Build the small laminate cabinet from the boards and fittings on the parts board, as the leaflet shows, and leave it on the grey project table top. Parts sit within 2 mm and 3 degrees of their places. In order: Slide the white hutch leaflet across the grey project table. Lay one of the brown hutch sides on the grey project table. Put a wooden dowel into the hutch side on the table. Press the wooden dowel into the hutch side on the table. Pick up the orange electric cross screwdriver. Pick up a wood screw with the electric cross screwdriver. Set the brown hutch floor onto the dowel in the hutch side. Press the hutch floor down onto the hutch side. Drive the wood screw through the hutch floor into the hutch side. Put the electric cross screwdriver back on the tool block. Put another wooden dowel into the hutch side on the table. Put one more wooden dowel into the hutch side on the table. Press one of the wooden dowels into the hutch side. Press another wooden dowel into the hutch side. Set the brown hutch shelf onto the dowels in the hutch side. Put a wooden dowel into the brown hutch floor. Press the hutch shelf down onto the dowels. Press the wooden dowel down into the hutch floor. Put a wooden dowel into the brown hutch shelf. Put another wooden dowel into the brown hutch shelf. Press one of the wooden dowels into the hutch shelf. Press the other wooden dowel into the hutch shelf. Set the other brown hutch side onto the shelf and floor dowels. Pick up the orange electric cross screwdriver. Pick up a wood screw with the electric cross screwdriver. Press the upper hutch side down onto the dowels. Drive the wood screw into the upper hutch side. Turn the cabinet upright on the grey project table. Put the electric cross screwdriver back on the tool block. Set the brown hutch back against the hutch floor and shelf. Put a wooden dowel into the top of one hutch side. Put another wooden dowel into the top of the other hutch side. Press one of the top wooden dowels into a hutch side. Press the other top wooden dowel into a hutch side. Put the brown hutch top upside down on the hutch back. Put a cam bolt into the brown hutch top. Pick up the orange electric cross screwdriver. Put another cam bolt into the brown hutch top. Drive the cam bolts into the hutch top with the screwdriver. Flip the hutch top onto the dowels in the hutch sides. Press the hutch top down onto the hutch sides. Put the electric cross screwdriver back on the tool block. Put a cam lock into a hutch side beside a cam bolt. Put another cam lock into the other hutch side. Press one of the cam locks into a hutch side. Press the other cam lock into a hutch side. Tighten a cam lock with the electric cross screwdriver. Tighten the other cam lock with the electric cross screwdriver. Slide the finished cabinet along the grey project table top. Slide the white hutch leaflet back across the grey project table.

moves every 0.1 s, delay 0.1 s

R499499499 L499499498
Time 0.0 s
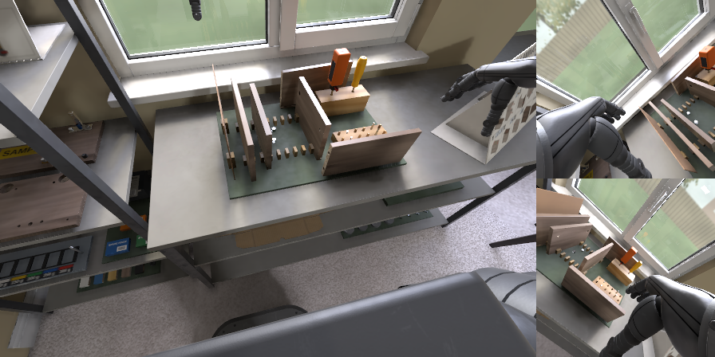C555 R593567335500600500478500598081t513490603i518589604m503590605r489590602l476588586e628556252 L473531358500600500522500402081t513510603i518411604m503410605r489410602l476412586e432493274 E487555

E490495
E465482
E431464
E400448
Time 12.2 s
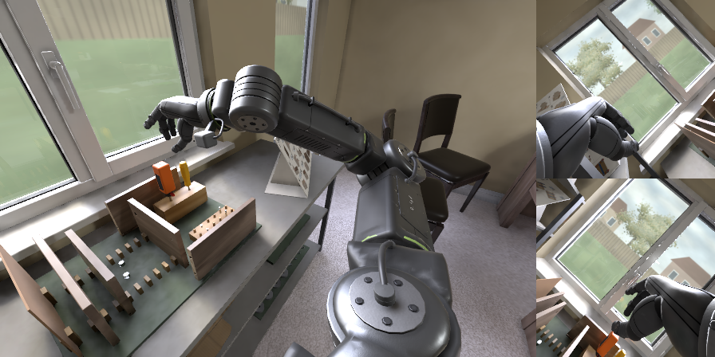C533 R456542347449582526426443536033t513523605i517587605m504549605r490549602l477548592e561556343 L407522247461582542557557441010t513475605i517453606m504451605r490451602l477447592e407527151 E446533

Rt500505500m500495500r500495500 Lt499494500i500503499m500505500r500505500l500506500 B499472501
Rt500505500m500495500r500496500 Lt500494500m500505500r500504500l500506500 B499467501
Rt500505500 Lt500494500m500503500 B499463501
Rt499505500 Lt501493498i500503499m500502499 B498459500
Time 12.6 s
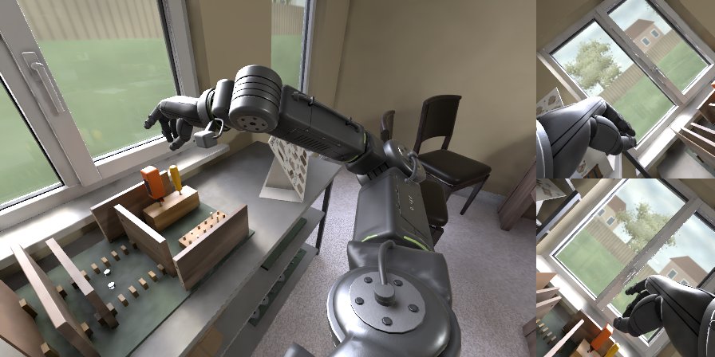C533 R456542347449582526426443536024t513529605i517587605m504543606r490543602l477544592e561556343 L407522247460582542557557441000t512468605i517458605m504457606r490457602l476454592e407527151 E446533

Rt499505500 Lt503477490i499513495m500506497 B498455500
Rt500506500 Lt504472484i498517492m500508495 B498451501
Rt501512495i500493502m500497498r500516500l500515500 Lt503479489i499513494m501506497 B498448501
Rt500503499i500499500m500500499r500509500l500510500 Lt502493497i499506498m501501499 B498445501
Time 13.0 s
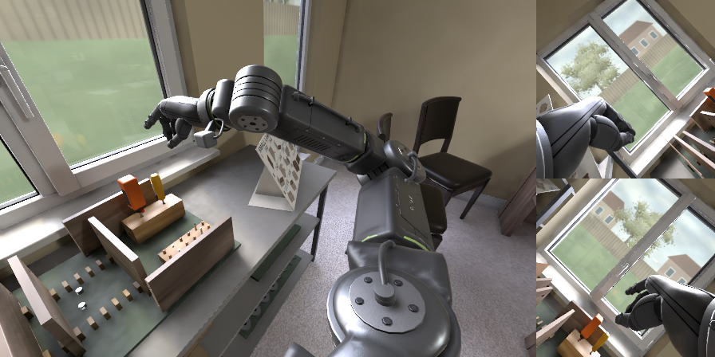C533 R456542347449582526426443536017t512534605i517587605m504542606r490542602l477544592e560556343 L407522247460582542557557441000t511461603i518458606m502460605r490458602l476456592e407527151 E446533

Ri500497500r500496500l501497500 Lt502501500i501502499m501500500 B498441501
Ri500500499r500494500l501494500 Lt501501500i503504499 B497438501
Ri500501499r500493499l501493499 Li501503499 B497435501
Ri500503498r500497499l500496499 B497433501
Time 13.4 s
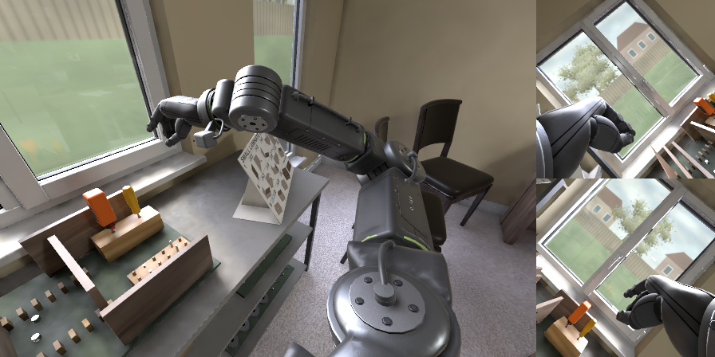C533 R456542347449582526426443536011t513538604i517580607m503542605r489546603l477547592e561556343 L407522247460582541557557441000t512463603i518458605m503459605r490458602l476456592e407527151 E446533

Rl500497500 Lt500499499i500501500 B497431501
Rt500505498m500499499r500505501l499504501 Lm500499500 B497429501
Rt503525486i500492501m500493496r500517500l500517500 B497427501
Rt506538470i500479501m501488493 B497426501
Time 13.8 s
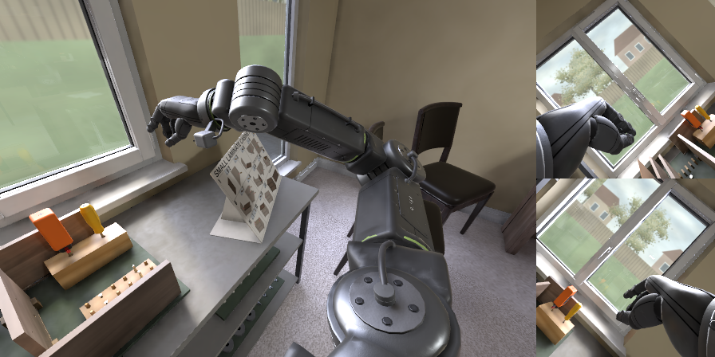C533 R456542347449582525426443536010t513538604i517579607m503542605r489544602l476545592e560556343 L407522247460582541557557441000t512463603i519457606m503459605r490458602l476456592e407527151 E446533

Rt507536465i500475499m502487492 Lm500501500 B497425501
Rt504518483i500483498m501494496 L501499499 B497425501
Rt503509491i499490499m500500501 B497425501
Rt502504497i499497500m500503503 B497425501
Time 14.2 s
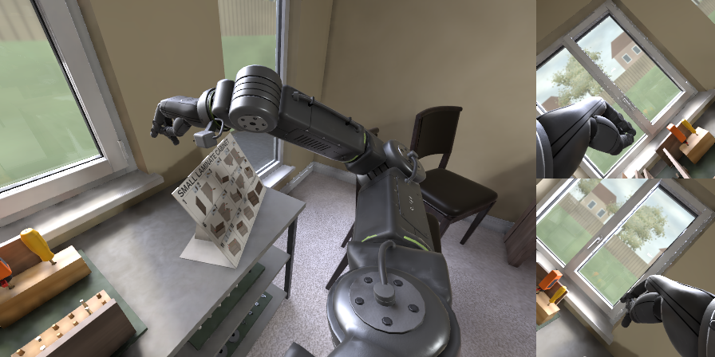C533 R456542347449582525426443536000t514560592i518567609m505530598r489560602l476561592e560556343 L407522247460582541557557441000t512463603i519457606m503459605r490458602l476456592e406527151 E446533

Rt501498502i500495496m499505504r500494500l500495500 B497425501
Rt499493505i500498496m500505503r500489500l500489500 B497425501
Rt497486508i500504496m499506503r500489500 B497426501
Rt497480510i500512499m499506503l501494500 B497428501
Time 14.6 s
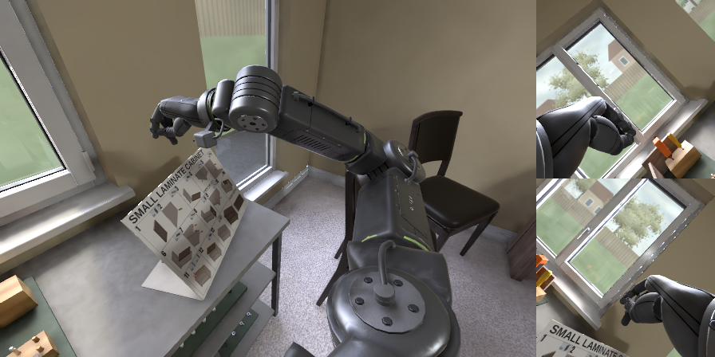C533 R456542347449582525426443536000t515558594i518563606m504534601r489554602l476556592e560556343 L407522247460582541557557441000t512463603i519457606m503459605r490458602l476456592e406527151 E446533

B497430501
Rt497486505i500499500m500504502r500498500l500498500 B498432501
Ri500496500r500495500l500495500 B498434501
Ri500495500l500495500 B497436501
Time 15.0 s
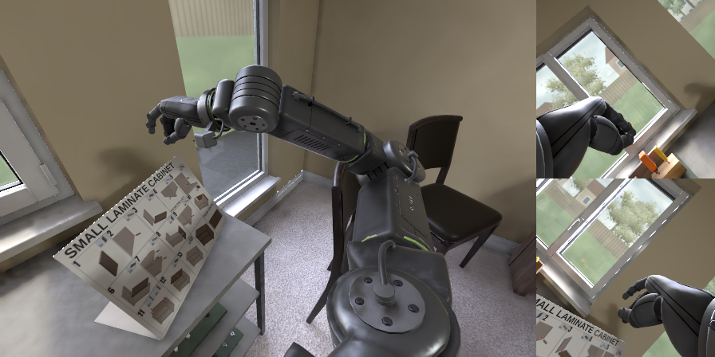C533 R456542347449582525426443536002t514541603i518574605m503539604r489547602l477550592e560556343 L407522247460582541557557441000t512463603i519457606m503459605r490458602l476456592e406527150 E446533

Rt498495502i500495500r500496500l500496500 B497439501
B498442501
Ri499495500 B498445500
Ri499496500 B498449500
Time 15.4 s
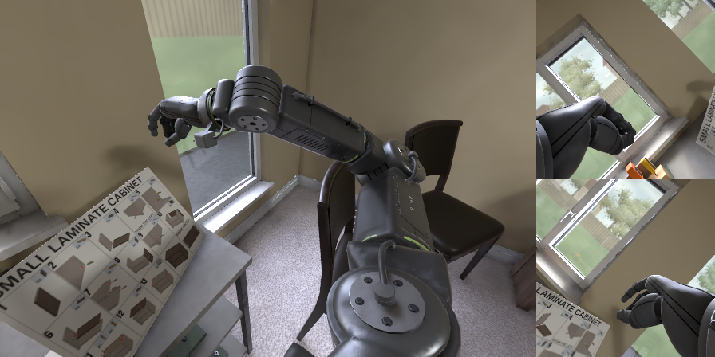C534 R456542347449582525426443536002t513539604i518567605m504539604r489542602l476544592e560556343 L407522247460582541557557441000t512463603i519457606m503459605r490458602l476456592e406527150 E446533

Ri500495500 B498453501
Ri500496500 Li499502499 B498457501
Ri500496500 B498461501
Ri500496500 B499465500
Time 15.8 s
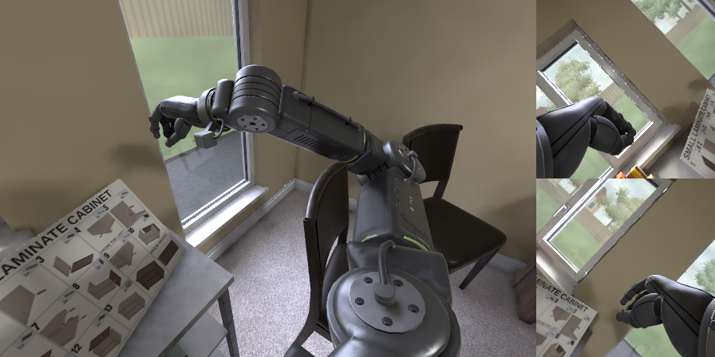C534 R456542347449582525426443536001t513537605i518561605m504540604r489542602l476544592e560556343 L407522247460582541557557441000t512463603i519457606m503459605r490458602l476456592e406527150 E446533

Ri500496500 B499469500
Ri500496500 B499474500
Ri500496500 B499479501
Ri500495500 B499484501
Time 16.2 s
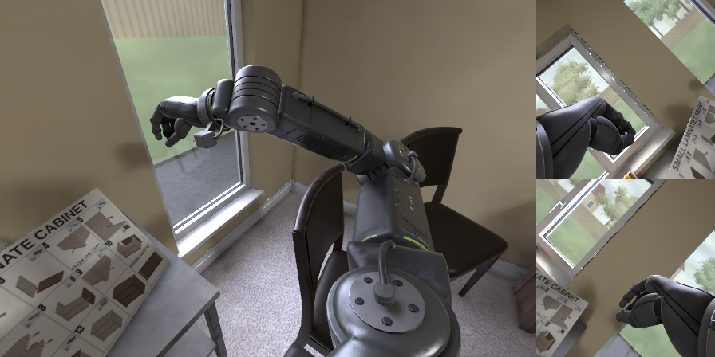C534 R456542347449582525426443536000t513537605i518556605m504540604r489542602l476544592e560556342 L407522247460582541557557441000t512463603i518457606m503459605r490458602l476456592e406527150 E446533

Ri500495500 B500489500
Ri500495500 B500493500
Rt497498501i500495500
Ri500495500
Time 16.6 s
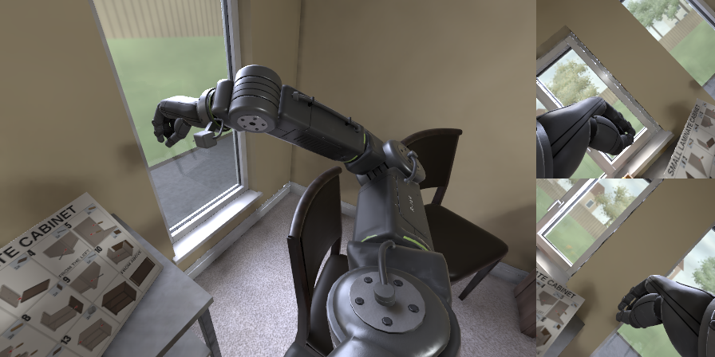C534 R456542347449582525426443536000t513537605i518550605m504540605r489542602l476544592e560556343 L407522247460582541557557441000t512463603i518457606m503459605r490458602l476456592e406527150 E446533

Ri500495500
Rt498499500i500495500
Ri500500499
Ri500500499
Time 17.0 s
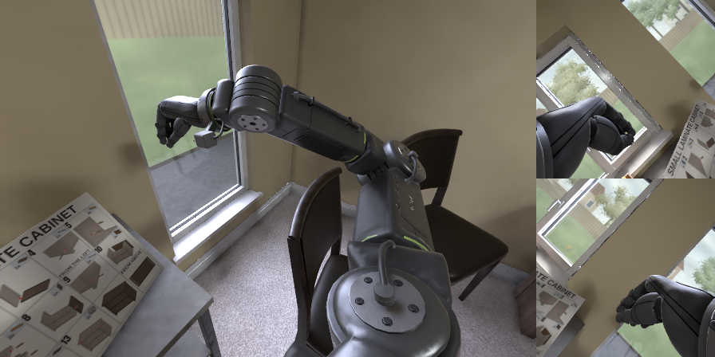C533 R456542347449582525426443536000t512536606i518545606m504541605r489542602l476544592e560556343 L407522247460582541557557441000t512463603i518457606m503459605r490458602l476456592e407527151 E446533

hold
Rt498501499
Rt499505498i499497499m500499500
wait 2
R501501499 L501501499
R501507499e499507500 L501507499e500507500
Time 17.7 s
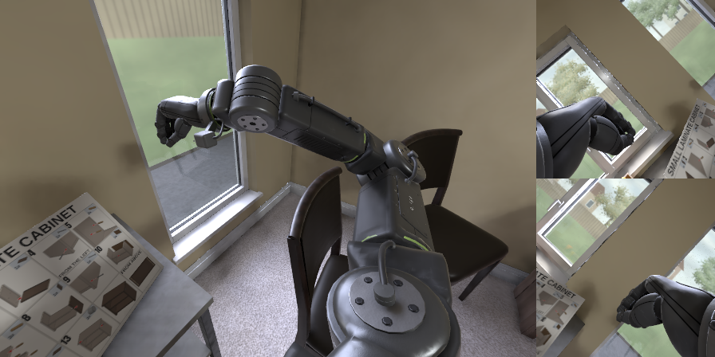C533 R456542347449582525426443536000t512537605i517545605m503541605r489542602l476544592e560556343 L407522247460582541557557441000t512463603i518457606m503459605r490458602l476456592e406527151 E446533

R501514499e499515500 L501514499e500515500
R501519499e498522501 L501519499e500521500
R500517499e498520501 L500518499e500519501
R500511499e499512501
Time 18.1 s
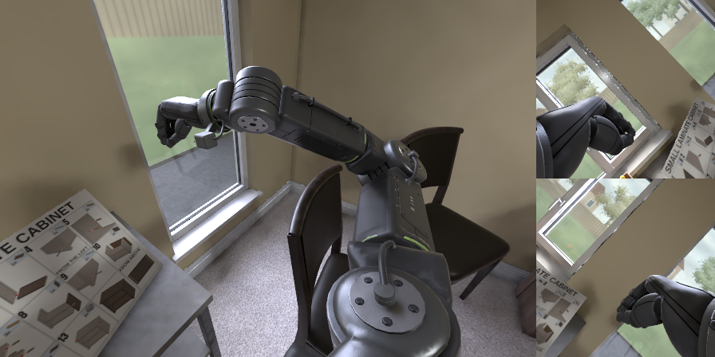C533 R456542347449582525426443536000t512537605i517545605m503541605r489542602l476544592e560556343 L407522247460582541557557441000t512463603i518457606m503459605r490458602l476456592e406527151 E446533

hold
hold
hold
hold
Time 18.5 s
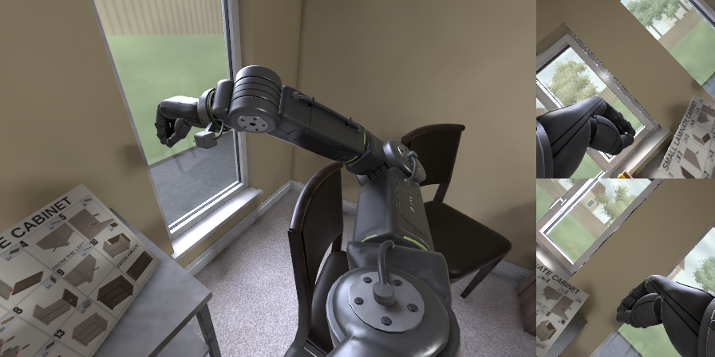C533 R456542347449582525426443536000t512537605i517545605m503541605r489542602l476544592e560556343 L407522247460582541557557441000t512463603i518457606m503459605r490458602l476456592e407527151 E446533

hold
E510503
R501499499 E534512
E567524
E601537
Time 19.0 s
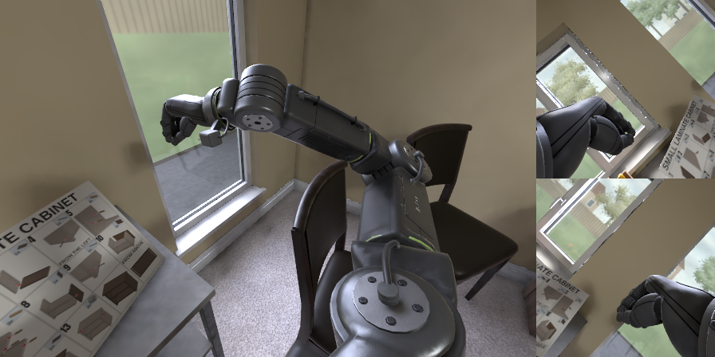C534 R461542349450582527428443539000t512537605i517545605m503541605r489542602l476544592e565556341 L408522251462582543554557439000t512463603i518457606m503459605r490458602l476456592e404526154 E448534

E626546
Li500502500 E636550
E630548
E609540
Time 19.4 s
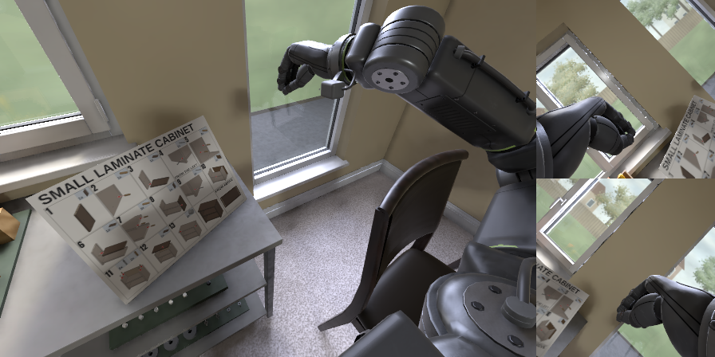C544 R520538356468582547453443567000t512537605i517545605m503541605r489542602l476544592e609552302 L428518292485582555521557421000t512463603i518457606m503459605r490458602l476456592e381523208 E475544

E575527
hold
hold
hold
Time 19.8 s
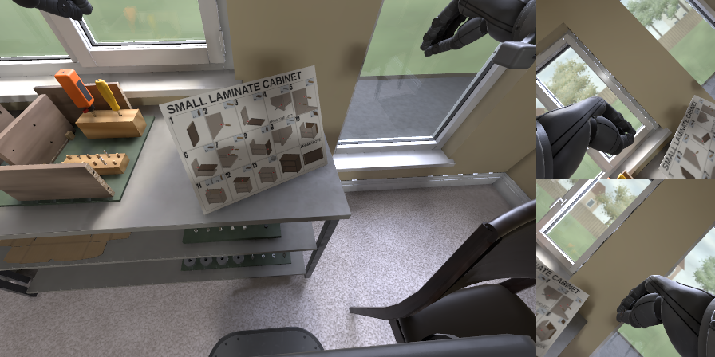C552 R566536342487582556482443580000t512537605i517545605m503541605r489542602l476544592e628550258 L457516317507582557490557419000t512463603i519457606m503459605r490458602l476456592e382520256 E497552

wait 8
Lt499499500i499503499
hold
hold
hold
hold
hold
hold
hold
Li500502499
hold
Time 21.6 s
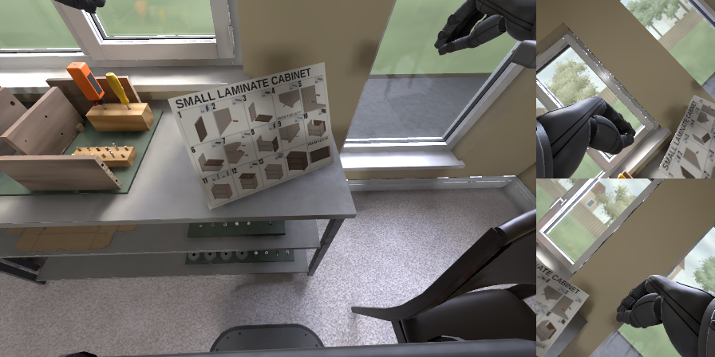C552 R568536341489582556483443580000t512537605i517545605m503541605r489542602l476544592e629549256 L458516318508582557488557419000t511464603i518457606m503459605r490458602l476456592e382520259 E498552

hold
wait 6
L509507500499507503500
L517514501498514506500e501500500
L525520502496520508500e501500503
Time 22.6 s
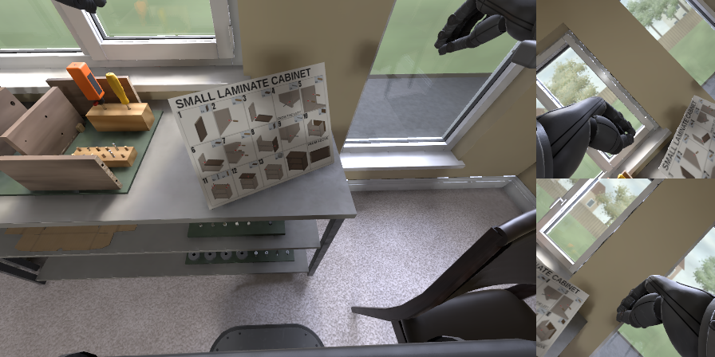C552 R568536341489582556483443580000t512537605i517545605m503541605r489542602l476544592e629549256 L459516318508582556487557419000t511463603i518457605m503459605r490458602l476456592e382520259 E498552

L526521502496521509500
L527522501496522508500
L527521500497523508500
L527521499498523507500
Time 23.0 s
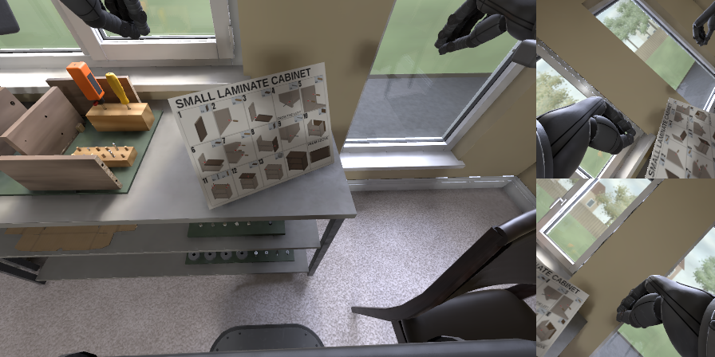C552 R568536341489582556483443580000t512537605i517545605m503541605r489542602l476544592e628549256 L467523318512585551463551422000t511463603i518457605m503459605r490458602l476456592e383520261 E498552

L527520498499524506500
L527520497500524504500
L528519496500524503500
L527518495501524501500
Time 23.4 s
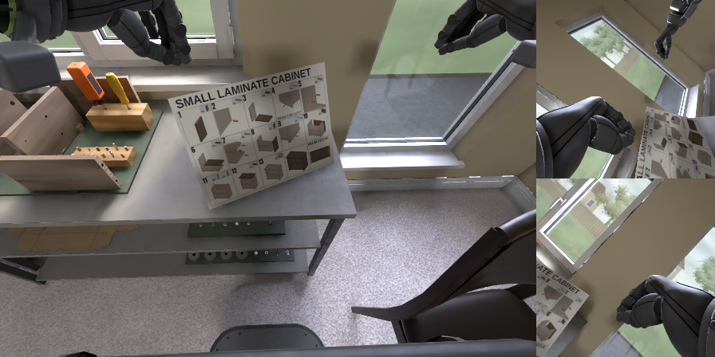C552 R568536341489582556483443580000t512537605i517545605m503541605r489542602l476544592e628549256 L477530318518587545440546434000t511463603i518457605m503459605r490458602l476456592e384522265 E498552

L527517495502524500500
L527516494503524498500
L526514493504524497500
L525513492505523495500
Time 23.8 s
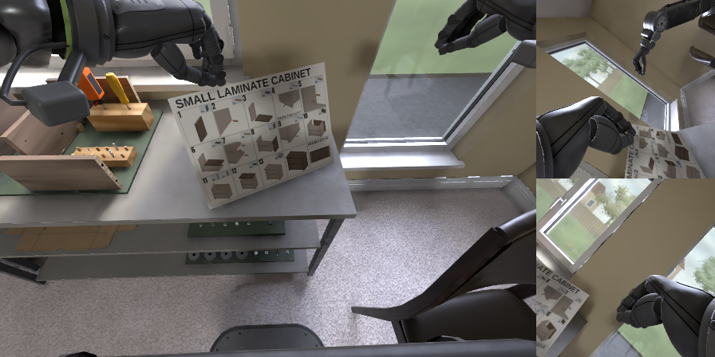C552 R568536341489582556483443580000t512537605i517545605m503541605r489542602l476544592e628549256 L486536317528587540425546453000t511463603i518457605m503459605r490458602l476456592e385525270 E498552

L525511492505523494500
L524509492506521492500
L523507492507520490500
L521505493508519488500
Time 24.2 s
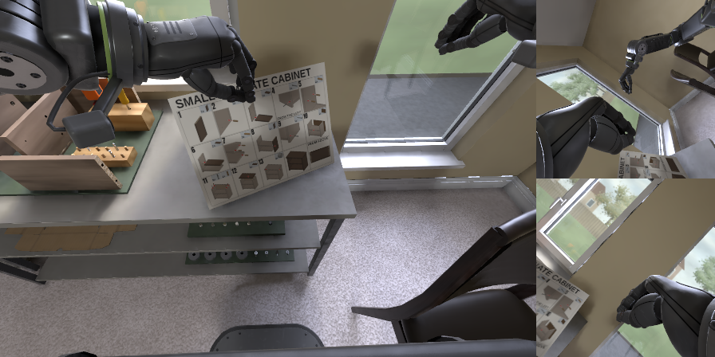C552 R568536341489582556483443580000t512537605i517545605m503541605r489542602l476544592e628549256 L495540314543583536418553477000t511463603i518457605m503459605r490458602l476456592e387530275 E498552

L519503494509517486500
L517501496509515484500
L515500497509512482500
L512498500510510480500i499503499
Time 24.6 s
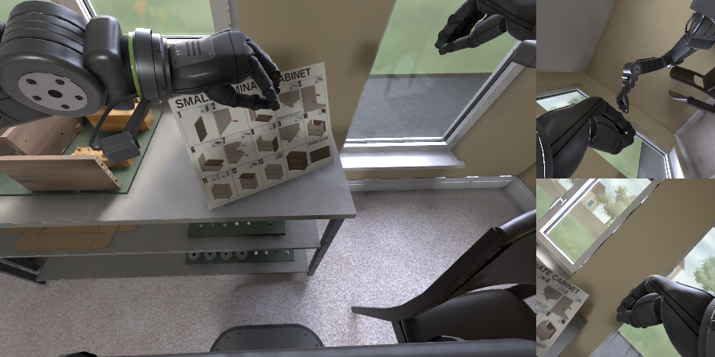C552 R568536341489582556483443580000t512537605i517545605m503541605r489542602l476544592e628549256 L503541312561572533424565499000t511463603i518457605m503459605r490458602l476456592e388537279 E498552

L509497502510507479500
L506497505510503479500
L503497507509500478500
L499497510509497478500
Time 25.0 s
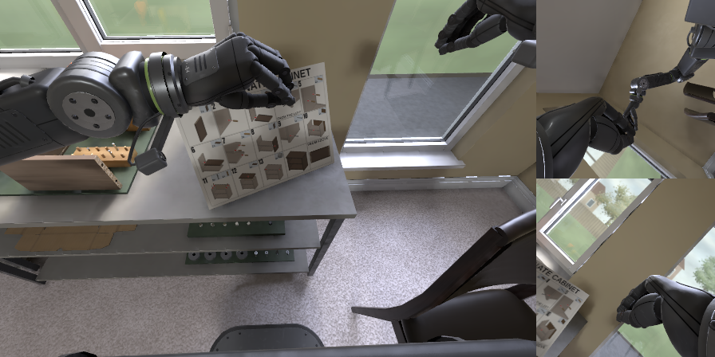C552 R568536341489582556483443580000t512537605i517545605m503541605r489542602l476544592e628549256 L507539313579552533441580513000t511463603i518457606m503459605r490458602l476456592e389551283 E498552

L496498513508494479500
L492499516507491479500
L489501518506489480500
L486504520505486481500e511547488
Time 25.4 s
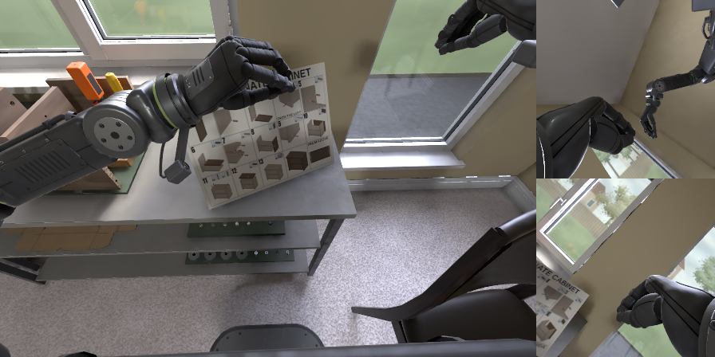C552 R568536341488582556483443580000t512537605i517545605m503541605r489542602l476544592e628549256 L506538318586529541461590519000t511463603i518457606m503459605r490458602l476456592e393570283 E498552

L483506521504484483500e507535487
L480509522503482485500
L478512522502481486500
L476515523500479488500
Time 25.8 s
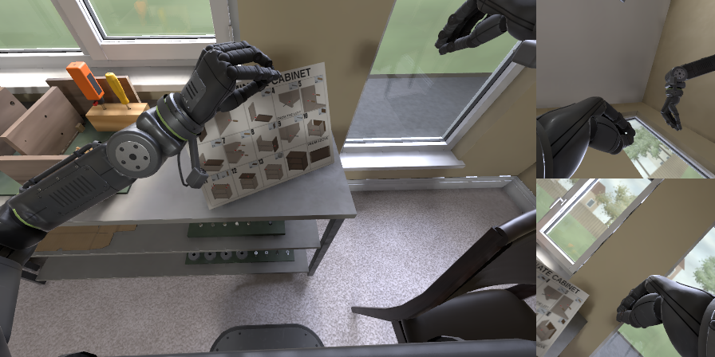C552 R568535341488582556483443580000t512537605i517545605m503541605r489542602l476544592e628549256 L501539325582509556477595519000t511463603i518457606m503459605r490458602l476456592e395583279 E498552

L475518522499478489500i500502499
L474521521497478491500
L473524520497478493500
L471527519496477494500
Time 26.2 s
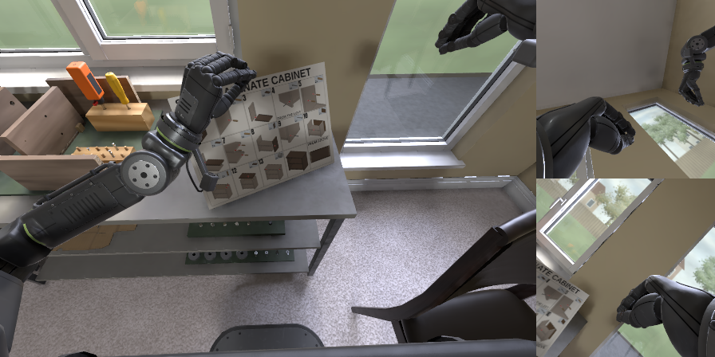C552 R568535341488582556483443580000t512537605i517545605m503541605r489542602l476544592e628549256 L493544334567500574486598513000t511463603i518457605m503459605r490458602l476456592e395588274 E498552

L470529518494477496500
L470532516493477497500
L470534514492477498500
L469536511491477499500
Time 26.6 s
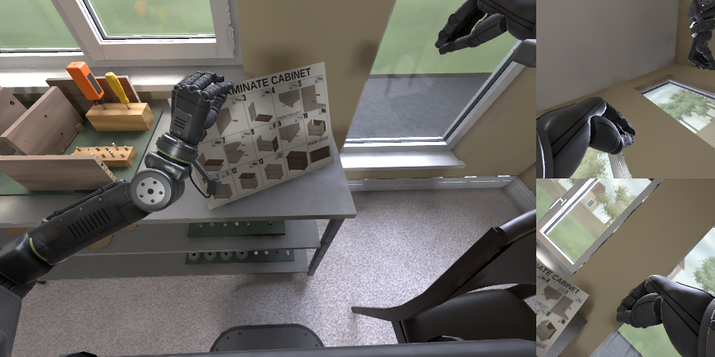C552 R568535341488582556483443580000t512537605i517545605m503541605r489542602l476544592e628549256 L482553341546501589489599504000t511463603i518457605m503459605r490458602l476456592e394591269 E498552

L469537509491478501500
L469539507490478502500
L469539506489479503500
L472536504489481502500
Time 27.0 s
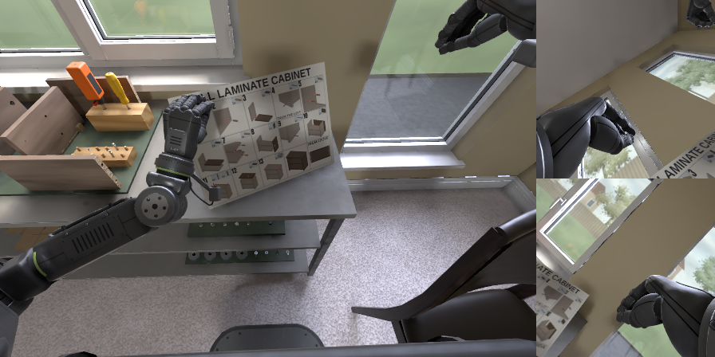C552 R568535341488582556483443580000t512537605i517545605m503541605r489542602l476544592e628549256 L471566345522511597489599492000t511463603i518457605m503459605r490458602l476456592e393595264 E498552

L476532503491484502500
L481524502493487502500
L486517501495491501500
L492510500497494501500t500500499
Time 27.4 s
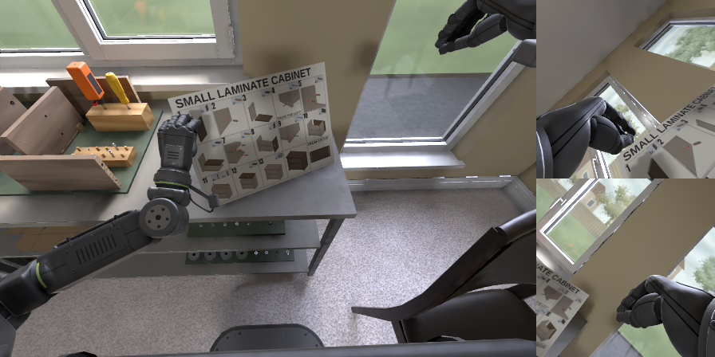C552 R568535341488582556483443580000t512537605i517545605m503541605r489542602l476544592e628549256 L462578346502521598490597479000t511463603i518457605m503459605r490458602l476456592e393597260 E498552

L496505500
hold
hold
Li500503500
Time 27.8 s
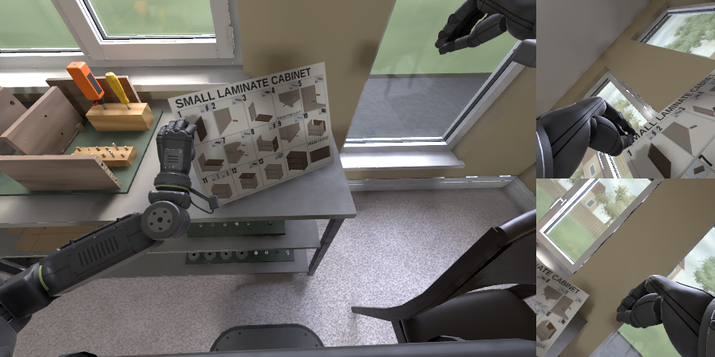C552 R568535341489582556483443580000t512537605i517545605m503541605r489542602l476544592e628549256 L460580347497524597490596476000t512464602i518457605m503459605r490458602l476456592e393598260 E498552

hold
hold
Le503506497
Lt500498500e513521486
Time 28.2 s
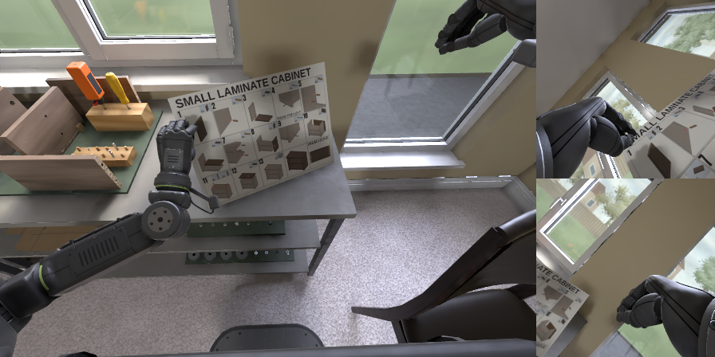C552 R568535341489582556483443580000t512537605i517545605m503541605r489542602l476544592e628549256 L460580347497524597490596476000t512464602i519458605m503459605r490458602l476456592e394598260 E498552

Le525536474
Le537545466
Li499502499e547547463
Le555546464
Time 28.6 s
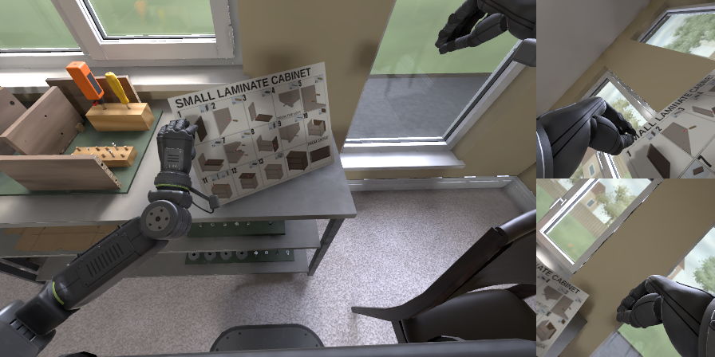C552 R568535341488582556483443580000t512537605i517545605m503541605r489542602l476544592e628549256 L461580347498525597490596475000t512464603i519458606m503459605r490458602l476456592e400607253 E498552

Le562542466
Le566535470
Le566528474
Le561520480
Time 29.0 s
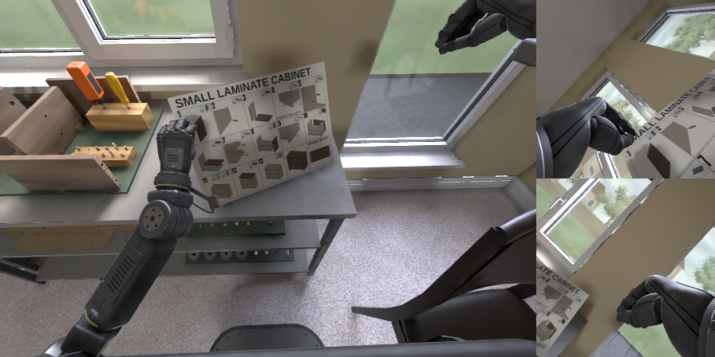C552 R568535341489582556483443580000t512537605i517545605m503541605r489542602l476544592e628549256 L460580347497525597490596475000t512464603i518457605m503459605r490458602l476456592e418621242 E498552

Le544512487
hold
hold
hold
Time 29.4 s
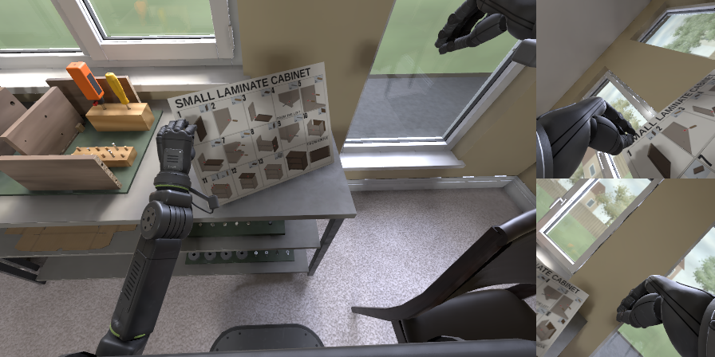C552 R568535341488582556483443580000t512537605i517545605m503541605r489542602l476544592e628549256 L460580347497524597490596476000t512464603i518457605m503459605r490458602l476456592e434626237 E498552

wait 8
Lt499499500
hold
hold
Lt500499499
hold
hold
hold
hold
hold
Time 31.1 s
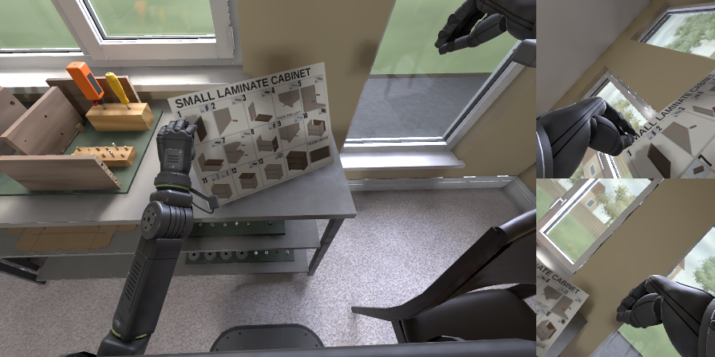C552 R568535341488582556483443580000t512537605i517545605m503541605r489542602l476544592e628549256 L460580347497524597490596476000t511464603i518457605m503459605r490458602l476456592e434626237 E498552

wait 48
Lt500498500
hold
hold
hold
hold
hold
hold
hold
hold
hold
Lt500499499
hold
hold
hold
hold
hold
L499499499
R499495499e500496500 L499496499e500496500
R499490499e500490500 L499490499e500491500
R499482499e500482500 L499482499e501483500
R499475498e500477501 L499475499e499477501
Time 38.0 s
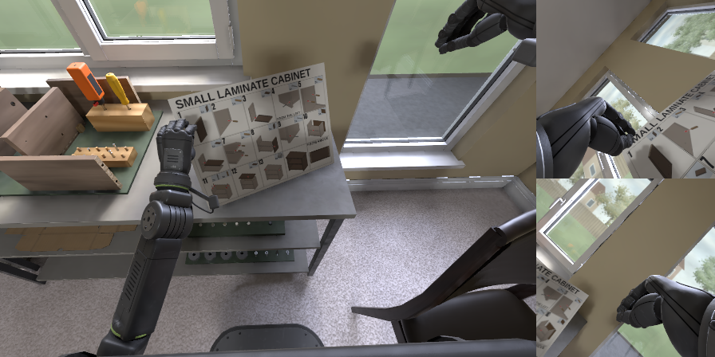C552 R568535341488582556483443580000t512537605i517545605m503541605r489542602l476544592e628549256 L460580347497524597490596476000t511464602i518457605m503459605r490458602l476456592e434626237 E498552

R499468498e499474504 L499469499e496473504
R499467499e499474505 L499468499e495472504
R499467499e499473504 L499468499e495472504
R499470499e499473503 L499470499e497472502
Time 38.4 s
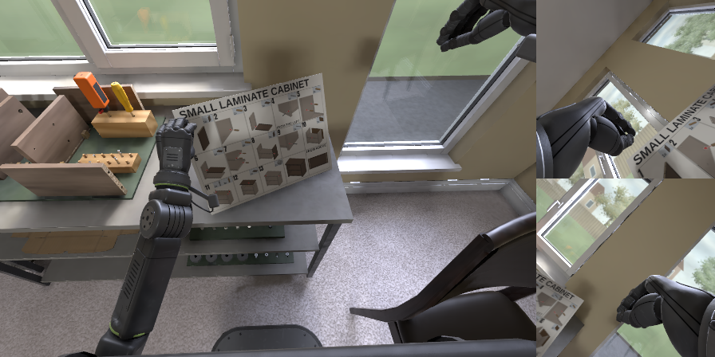C552 R568534341488582556483443580000t512537605i517545605m503541605r489542602l476544592e628549257 L460579347497524597490596476000t511464602i518457605m503459605r490458602l476456592e433626238 E498552

R499471499e500473501 L499471499e499472501
R498472499e500473501 L499472498e500472500
R498472499e500472500 L499472499e500473500
R498474499e500473499 L499474499e502473499
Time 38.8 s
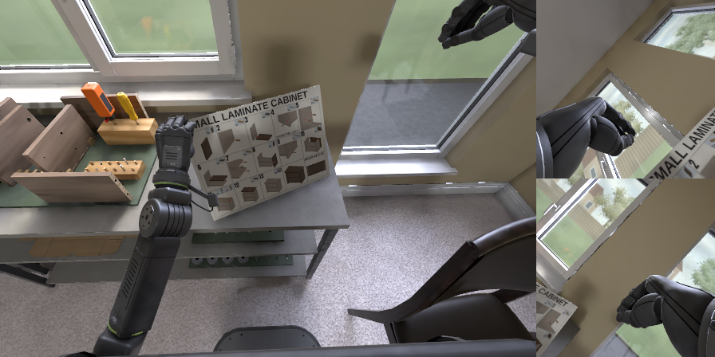C552 R568533341488582556483443580000t512537605i517545605m503541605r489542602l476544592e628549257 L460578347497524597490596476000t511464602i518457605m503459605r490458602l476456592e432626238 E498552

R499473498e500473499 L499473499i500503499e501473500
R499473498e500473499 L499473499e501473499
R499471498e500473501 L499471498e500472501
R499471499e500473501 L499472499t500498500i499503499e500472501
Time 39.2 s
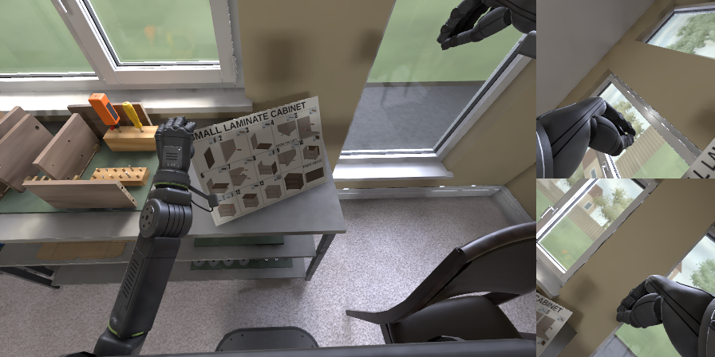C552 R568534341488582556483443580000t512537605i517545605m503541605r489542602l476544592e628549257 L460579347497524597490596476000t512464602i518458605m503459605r490458602l476456592e433626238 E498552

R499472499e500473501 L499472499e501473500
R499474499e500473499 L499475499e503473499
R499479499e501473495 L499479499e508475495
R499486498e501480496 L499486499e507482495
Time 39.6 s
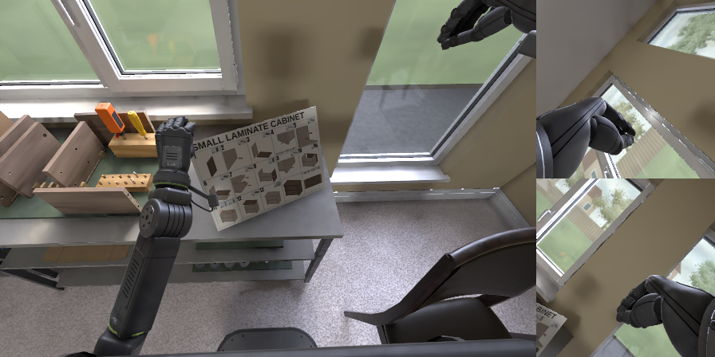C552 R568534341488582556483443580000t512537605i517545605m503541605r489542602l476544592e628549257 L460579347497524597490596476000t511464603i518458605m503459605r490458602l476456592e433626238 E498552

R499492498
hold
L499499499i500503499
hold
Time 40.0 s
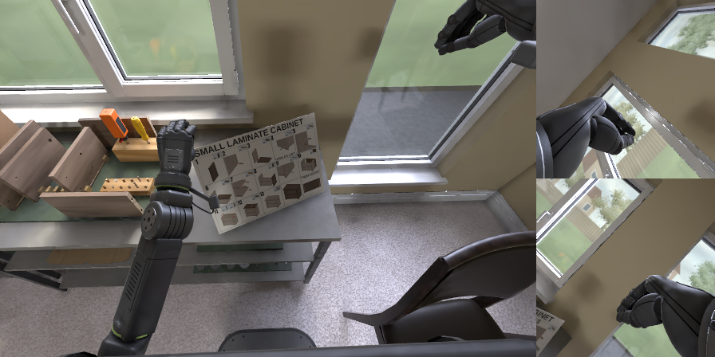C552 R568536341489582556483443580000t512537605i517545605m503541605r489542602l476544592e628549256 L460580347497524597490596476000t511464603i518458605m503459605r490458602l476456592e435626237 E498552

hold
Lt500499499
hold
Lt500503500i500496501m500498500
Lt499517503i501484503m500492502r501506494l502503498
